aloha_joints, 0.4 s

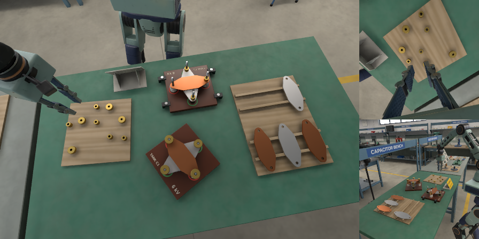R joints 0 35 -9 92 7 54 -101, 560 -60 144, 0 1 -100, 100 -2 0, 30. Torso joints 393. Base. Camera 687 334 602, -31 -10 -94, -22 97 -3
[0.002, 0.611, -0.158, 1.602, 0.117, 0.943, -1.756, 0.22, 0.393, 0.000, 0.000, 0.000]

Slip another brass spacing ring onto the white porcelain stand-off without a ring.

[0.135, 0.797, -0.144, 1.394, 0.128, 0.959, -1.863, 0.22, 0.393, 0.000, 0.000, 0.000]
